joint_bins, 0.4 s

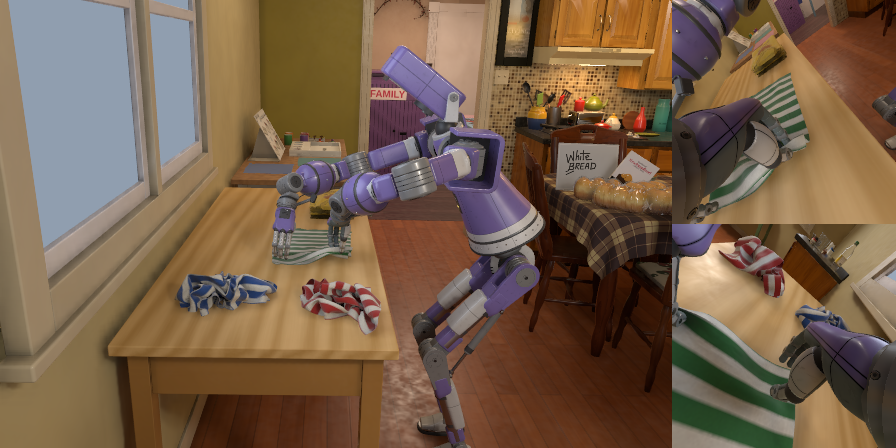R joints 99 -1 -74 45 92 -57 -53, 601 129 834, 8 3 -100, 6 100 4, 39, tips 15 20 124, 21 74 126, 4 74 125, -13 74 122. L joints 122 58 -117 115 108 -33 -42, 426 118 845, 1 -5 -100, -14 99 -5, 1, tips 15 -41 123, 20 -58 125, 4 -57 124, -13 -54 122. Torso joints 390. Base. Camera 479 1777 1450, -2 -95 -30, -100 1 2

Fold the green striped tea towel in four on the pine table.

124 124 129 120 128 130 122 106 128 128 128 128 128 128 128 128 128 128 128 128 128 128 128 128 128 128 128 0 128 128 128 128 128 128 128 128 128 128 128 128 128 128 128 128
